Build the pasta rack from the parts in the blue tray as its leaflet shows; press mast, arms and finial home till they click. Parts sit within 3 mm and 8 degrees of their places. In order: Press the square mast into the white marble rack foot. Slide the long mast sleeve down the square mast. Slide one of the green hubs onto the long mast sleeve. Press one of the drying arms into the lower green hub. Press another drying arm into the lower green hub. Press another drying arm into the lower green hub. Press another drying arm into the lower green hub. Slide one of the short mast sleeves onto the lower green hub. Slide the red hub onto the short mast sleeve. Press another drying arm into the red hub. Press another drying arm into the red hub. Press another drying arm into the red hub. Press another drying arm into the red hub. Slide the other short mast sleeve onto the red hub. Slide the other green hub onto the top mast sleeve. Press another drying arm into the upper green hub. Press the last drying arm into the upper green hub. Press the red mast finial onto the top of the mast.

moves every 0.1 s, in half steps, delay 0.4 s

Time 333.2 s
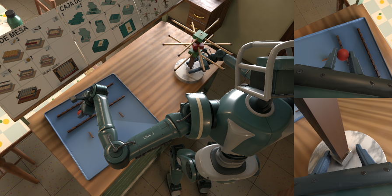C557 R584766485415553493492500600067e673724429 L434735380445583495493501600030e488687314

L603458586498548498500
L604460584498542498500
L606460584500538500500
L604462582500534500500e471488584
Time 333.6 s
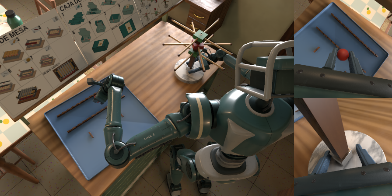C557 R584766485415553493492500600067e673723429 L454724397450585518535501594030e488686315

L604464580500530500500e473488593
L604466580502526500500
L606468580502522500500
L607470578502518500500
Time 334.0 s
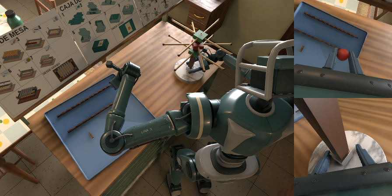C557 R584766485415553493492500600067e673723429 L475715414458585532563501578030e482684326

L605470578502516500500
L604468580504514501500
L606468580504514501500e530458624
L607468578504516501500
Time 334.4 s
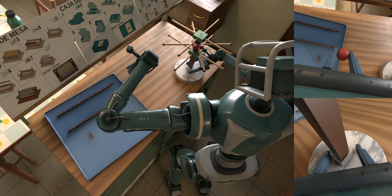C557 R584766485415553493492500600067e673724429 L497707430464584541576501565030e478680347

L605468576504516501500
L607470578502516500500
L607470578502518500500
L607468576502526500500
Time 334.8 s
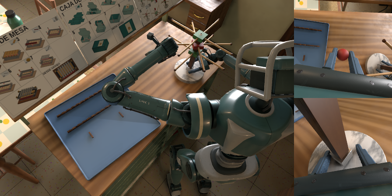C557 R584766485415553493492500600067e673724429 L519700445468583546583500556030e481673374

L608468574502532500500
L611466575502542498500e566472558
L614464574500550498500e564476549
L611464569500556500500
